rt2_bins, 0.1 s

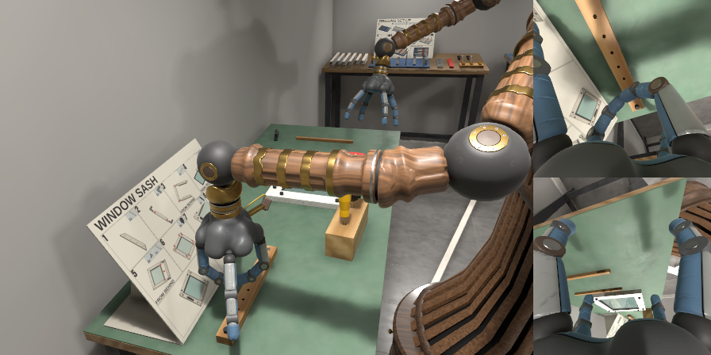R 418 -482 80, 12 32 -94, -42 87 24, 195, tips 0 -109 179, 110 0 179, 0 110 179, -110 0 179. L 688 543 71, 0 0 -100, -96 -28 0, 0, tips 0 9 162, 146 0 158, 0 -8 163, -144 0 159. Base. Camera 442 1147 653, 23 -86 -46, -97 -23 -6

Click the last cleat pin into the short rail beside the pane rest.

0 128 128 128 128 128 128 0 128 128 128 128 128 128 128 128 128 128 128 128 128 133 127 128 128 128 255 128 130 129 128 128 128 128 126 129 128 128 128 128 128 128
